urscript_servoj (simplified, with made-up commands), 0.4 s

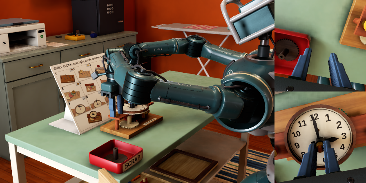R joints 104 6 -98 64 -75 90 -115, 533 0 118, 0 0 -100, -15 -99 0, 14. L joints 107 40 -97 91 103 -94 42, 494 196 135, 0 0 -100, -15 -99 0, 33. Torso joints 253. Base. Camera -140 1253 604, 44 -85 -30, -89 -46 0
right: servoj([1.8117, 0.1016, -1.7112, 1.1094, -1.3051, 1.5733, -1.9996])
right: rq_move(222)
left: servoj([1.8715, 0.7020, -1.6955, 1.5887, 1.8018, -1.6413, 0.7299])
left: rq_move(179)
set_torso([0.253])
set_base([0.000, 0.000, 0.0000])

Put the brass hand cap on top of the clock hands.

right: servoj([1.8206, 0.0981, -1.7065, 1.1009, -1.2997, 1.5846, -1.9966])
right: rq_move(182)
left: servoj([1.8745, 0.7120, -1.6941, 1.5985, 1.8028, -1.6445, 0.7302])
set_base([0.000, 0.000, -0.0003])
